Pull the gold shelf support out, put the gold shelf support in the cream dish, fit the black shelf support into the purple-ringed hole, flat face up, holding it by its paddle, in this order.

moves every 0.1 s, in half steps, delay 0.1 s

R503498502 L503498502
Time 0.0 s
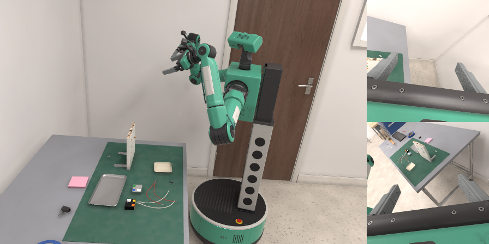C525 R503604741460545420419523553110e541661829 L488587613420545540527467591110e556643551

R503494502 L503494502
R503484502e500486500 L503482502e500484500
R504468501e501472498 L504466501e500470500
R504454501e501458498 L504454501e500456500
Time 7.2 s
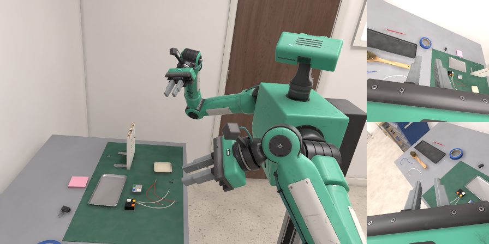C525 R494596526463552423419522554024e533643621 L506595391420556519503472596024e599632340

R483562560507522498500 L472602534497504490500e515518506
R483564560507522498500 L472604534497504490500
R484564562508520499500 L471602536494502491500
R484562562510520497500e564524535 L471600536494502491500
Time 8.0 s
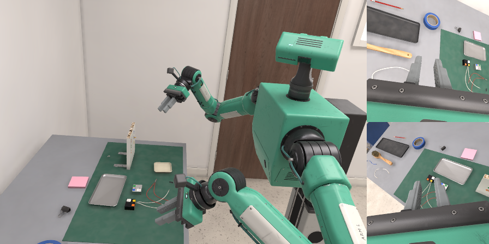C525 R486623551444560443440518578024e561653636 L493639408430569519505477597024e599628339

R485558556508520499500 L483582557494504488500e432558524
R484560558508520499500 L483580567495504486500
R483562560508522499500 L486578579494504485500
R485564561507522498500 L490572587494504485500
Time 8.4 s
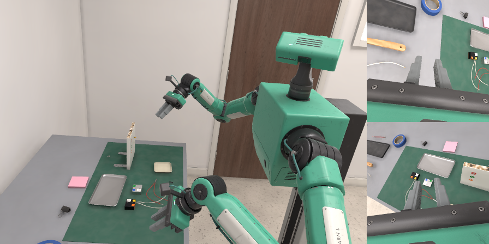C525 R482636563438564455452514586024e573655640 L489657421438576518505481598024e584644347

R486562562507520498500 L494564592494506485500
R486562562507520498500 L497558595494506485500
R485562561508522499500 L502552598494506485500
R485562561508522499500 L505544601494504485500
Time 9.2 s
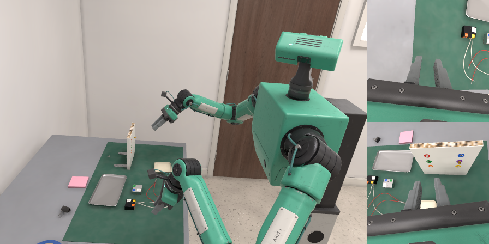C525 R474664589430569482481506598024e589659642 L489677464458590514509489599024e550668382

R485562556507520498500 L516522606494504485500e405460561
R481562556506520499500 L514520605494504485500e407452565
R473562550506518499500 L513522607495506484500e415456574
R466562539506514499500 L513520607495506484500e428468586
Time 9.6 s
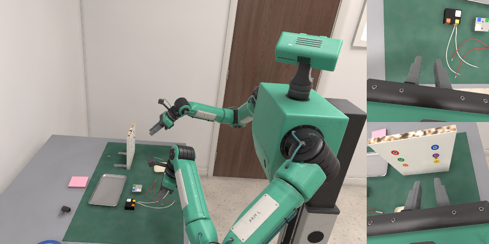C525 R469677601429570495495502600024e592663639 L491682488469595510512493599024e531659396

R459552522504508501500 L516520606495504484500e440474595
R460540507503504500500 L516520606495504484500e453484604
R468526499 L513520607496506485500
R480516497 L516520606495506486500
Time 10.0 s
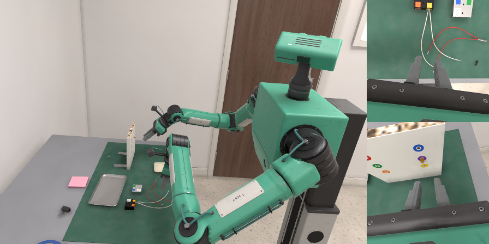C525 R460687604430571499498500600024e586667634 L494687511481598507514496599024e520656418

R490506497 L516518606494506485500
L516518606494506485500
L513522607496504485500
L513526604496504485500
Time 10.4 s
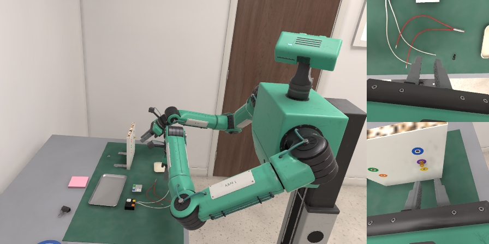C525 R459688604429571499498500600024e585668633 L496692534493600502518499598024e518655443

L512540588497504488500
L510556564498504493500
L505556534500502497500
L503542510
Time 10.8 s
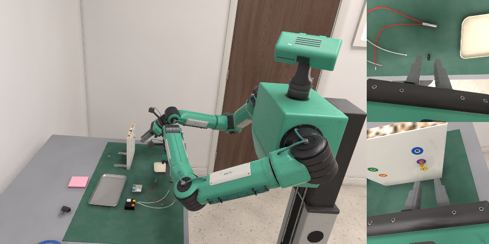C525 R459688604429571499498500600024e585668633 L498703549500600499520501598024e521655459

R502496497 L502524497
L501510496
hold
hold
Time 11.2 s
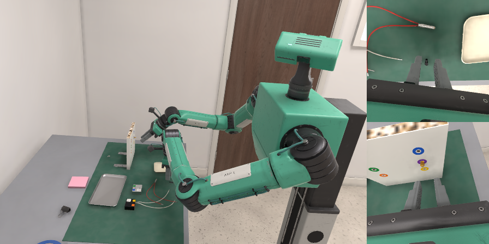C525 R459688604429571499498500600024e585668633 L498706549500600500520500598024e522656459

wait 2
R502496497
R504494495 L504496495
hold
L502496497
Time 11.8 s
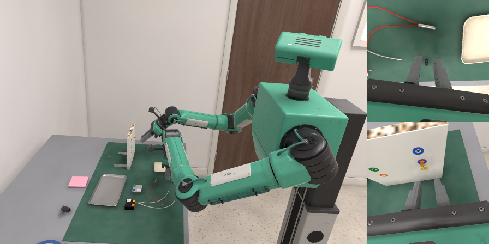C525 R459688604429571499498500600024e585668633 L498706548499600500520500598024e522656458

hold
hold
R495496496 L502500497500496500500
R488492496 L502502497500492500500
R478490496499502502500 L501508498500486500500
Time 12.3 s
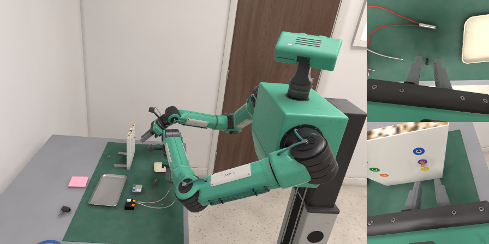C525 R458687604429571499498500600024e584668633 L498706548500600500518500598024e522657458

R471488496497502500500 L501510498500480500500
R475492497 L501508498500482500500
R484494498 L501504498500488500500
R494496498
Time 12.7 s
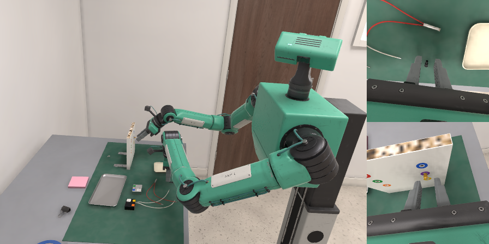C525 R453686603430571499499501600024e579669631 L498708548500600500506500600024e523658459

hold
hold
hold
L501500498e505506504
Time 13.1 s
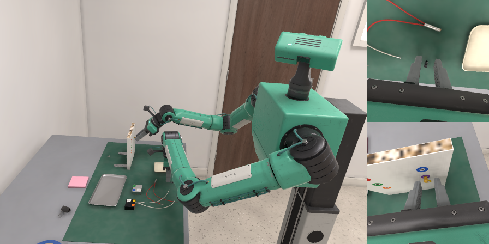C525 R452686603429571498499501600024e578669631 L498708548500600500505500600024e524658459

R500498497 L501502498
R497498498 L502506497
L502508497
L502510497
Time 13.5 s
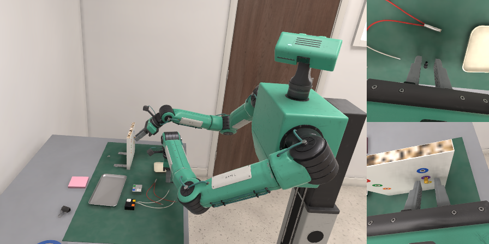C525 R451686603429571498499501600024e578669631 L498710548500600500505500600024e524659459

L503508500
L503508500
L501510498
L502510497
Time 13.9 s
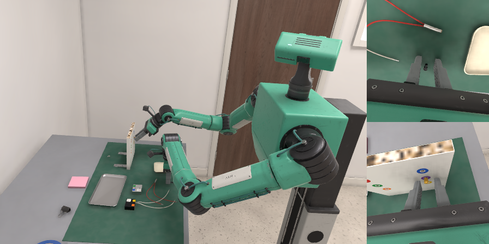C525 R451686603429571498499501600024e578669631 L498712548500600500505500600024e525660459

L502508497
L501508498
L501498498
hold
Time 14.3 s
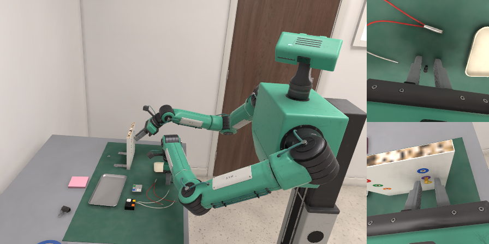C525 R452686603429571499499501600024e578669631 L498713548500600500505500600024e525660459

hold
L502498497
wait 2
R502496497502500501487 L505498496500500500487
R501496496502500501476 L506498495500500500476
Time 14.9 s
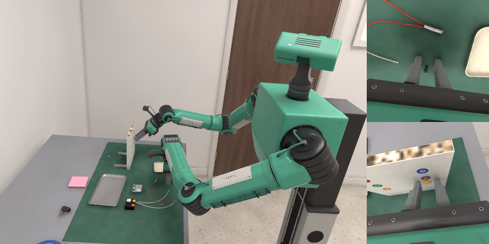C525 R451686603429571499499501600024e578669631 L498713548500600500505500600024e525660459

hold
R501496498
hold
L501496498
R507496498 L501486498
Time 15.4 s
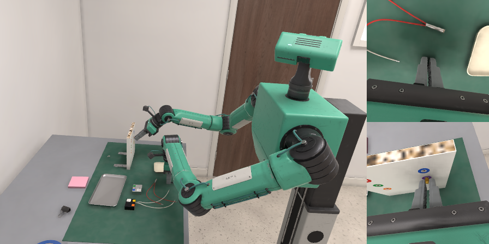C525 R451686603429571499499501600006e578669631 L499713548500600500505500600004e525660458

R511496498 L501470498
R517496498 L501450498
R521496498 L501436496500498500500
R522496497 L493432490500494500500
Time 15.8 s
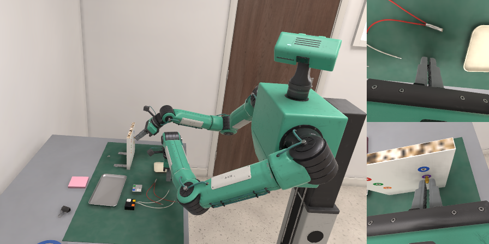C525 R453686603429570499499501600006e580669631 L498706548500600500505500600004e523657458

R522496497 L482434484500488500500e470458490
R534498498 L465440474500478500500e468454483
R550498497 L452446464500470500500
R568502486502492494500 L445454457500466500500
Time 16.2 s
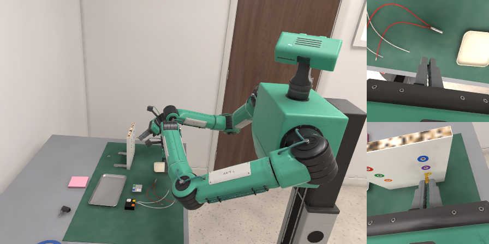C525 R459686603429570499499501600006e586668634 L493692544500600500493500600004e517650454

R577506473504484488500 L445458457500466500500e478468476
R573508462505478484500 L442460457500464500500e473456473
R563512455504474481500 L441460459500466500500
R559514451504472478500 L444464458500468500500
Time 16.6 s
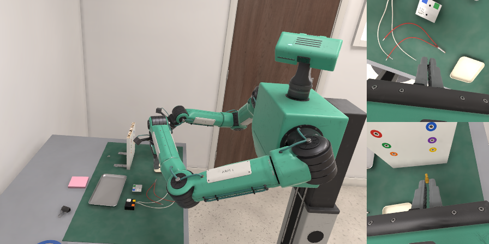C525 R474688597436576493487498599006e593662640 L480684535500600500468500595004e512643448

R557516450504472478500 L452468464500472500500
R559516451504472478500 L467476473500478500500
R561518451505472479500 L480484483499486502500
R561526451505478484500
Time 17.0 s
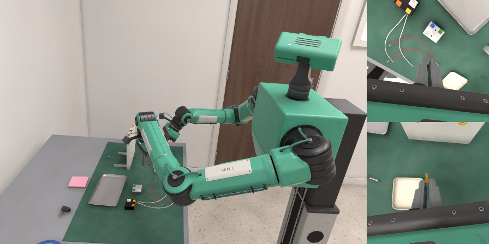C525 R486691587451586484467499595006e593658643 L471678529501600500451500587004e511640446

R557532453501484488500 L500496497
R542530464500492493500 L502498497500500500500
R525520479 L502498497
R511508488
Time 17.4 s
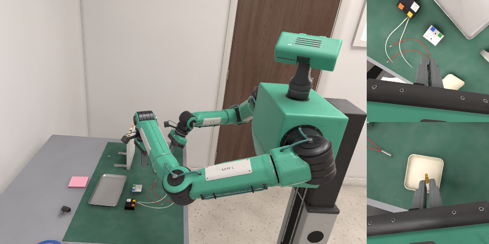C525 R496698579459589481458500591006e595659643 L470677528500600500449500586004e511639446

hold
hold
R503498500
hold
hold
